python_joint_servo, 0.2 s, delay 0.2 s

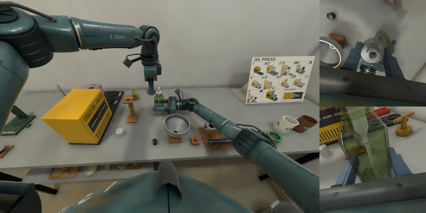R joints 54 14 -63 49 -41 52 -96, 586 53 61, 11 98 -17, 99 -12 0, 57. L joints 114 15 -112 73 -63 83 151, 529 68 211, 0 0 -100, 99 16 0, 41. Torso joints 376. Base. Head 3 43. Camera 111 5 490, 73 4 -68, 6 -100 0
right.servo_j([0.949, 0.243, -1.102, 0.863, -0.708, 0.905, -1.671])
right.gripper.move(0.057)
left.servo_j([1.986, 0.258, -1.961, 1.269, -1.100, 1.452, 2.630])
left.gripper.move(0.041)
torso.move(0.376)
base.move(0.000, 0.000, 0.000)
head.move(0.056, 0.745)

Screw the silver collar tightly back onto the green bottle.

right.servo_j([0.944, 0.237, -1.106, 0.845, -0.715, 0.909, -1.683])
right.gripper.move(0.047)
left.servo_j([1.909, 0.034, -1.971, 0.827, -1.057, 1.542, 2.700])
left.gripper.move(0.031)
